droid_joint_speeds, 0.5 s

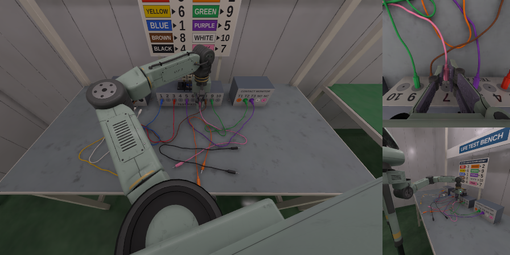R joints -22 100 87 94 -100 -92 -54, 712 -230 60, 0 0 -100, 31 95 0, 11. Torso joints 603. Base. Head -18 52. Camera 228 -23 525, 59 -19 -79, -31 -95 0

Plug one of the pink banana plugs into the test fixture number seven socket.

[0.05, 0.00, 0.01, -0.09, 0.01, -0.02, 0.03, 1.00, 0.000, 0.000, 0.000, 0.000, 0.00, 0.00]
